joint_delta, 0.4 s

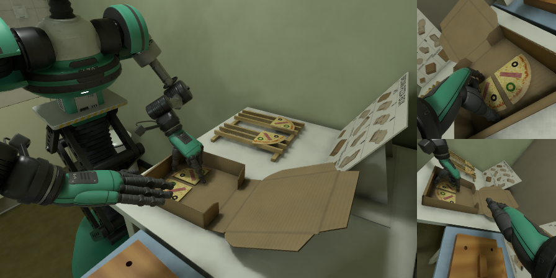R joints 69 45 -53 70 105 -71 -58, 598 -212 954, 5 17 -98, 33 93 18, 28, tips 56 104 74, 26 140 101, 5 153 102, -17 143 101, -40 124 84. L joints 27 25 -46 114 3 -89 56, 467 76 815, -1 0 -100, -99 -13 1, 69, tips 15 10 124, 15 -104 124, 6 -44 74, -10 -41 66, -21 -39 60. Torso joints 259. Base. Camera 968 -350 1317, -60 62 -50, 74 67 -4

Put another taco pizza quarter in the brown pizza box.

R500500500499500500500499t500500500i500503496m500500500r500503496l500501499 L503499502494502504498500t500500501i501500500m500500500l500500500 B500500500
